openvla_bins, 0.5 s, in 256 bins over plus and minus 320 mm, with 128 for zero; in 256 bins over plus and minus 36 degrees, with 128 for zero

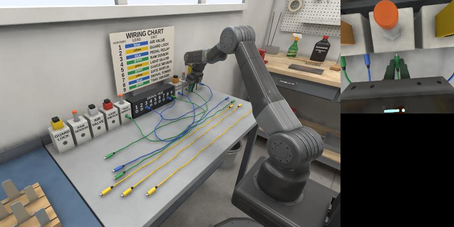R 130 -151 1256, -20 74 64, 69 -36 63, 11. Base. Camera 556, 1 -86 -51

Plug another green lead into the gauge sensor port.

123 125 132 128 128 128 1 128 128 128
